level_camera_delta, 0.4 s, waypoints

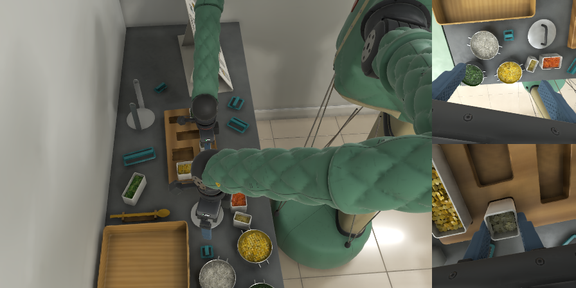R -41 1145 835, 0 100 0, -13 0 99, 39. L -13 890 434, 0 100 0, 24 0 97, 110. Base. Camera 2017, 0 81 59, 100 1 0

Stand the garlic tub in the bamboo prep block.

R500510500500500500493 L500500500 B500501500
